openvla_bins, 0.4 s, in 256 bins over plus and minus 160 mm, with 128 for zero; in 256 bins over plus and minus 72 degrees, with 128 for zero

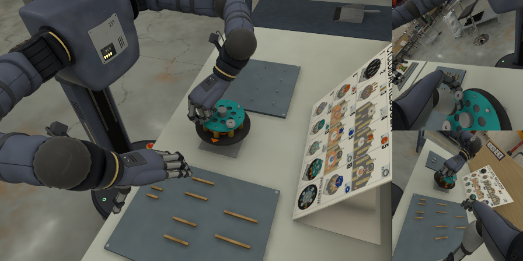R -92 115 610, 10 68 73, 77 -51 37, 96, tips 15 -26 115, 21 119 115, 4 121 117, -12 121 113, -28 117 92. L 25 -40 845, 10 67 73, 89 -40 24, 17, tips 16 -31 124, 23 -62 125, 7 -63 125, -10 -42 57, -21 -40 52. Base. Camera 707, -9 -68 -73

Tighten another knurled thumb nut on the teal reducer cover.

128 128 128 128 128 128 255 128 128 128 128 128 128 128 128 128 128 128 128 128 128 128 128 128 128 131 148 149 54 129 140 131 129 121 130 128 121 130 129 129 128 128 129 129 128 128 128
